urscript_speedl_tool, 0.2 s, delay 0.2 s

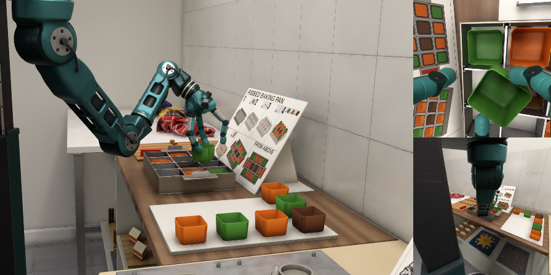R 15 297 1396, 28 96 -8, -92 29 25, 68, tips 0 -42 152, 37 21 153, -37 21 152. Base. Camera 424, 0 20 98, 100 -2 0

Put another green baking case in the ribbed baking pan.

speedl(in_tool([-0.169, 0.211, -0.067, 0.01, -0.24, -0.68]), a=5)
rq_move(143)
set_thumb([0.000, 0.000, 0.000])
set_index([0.000, 0.000, 0.000])
set_middle([0.000, 0.000, 0.000])
set_base([0.000, 0.000, 0.00])
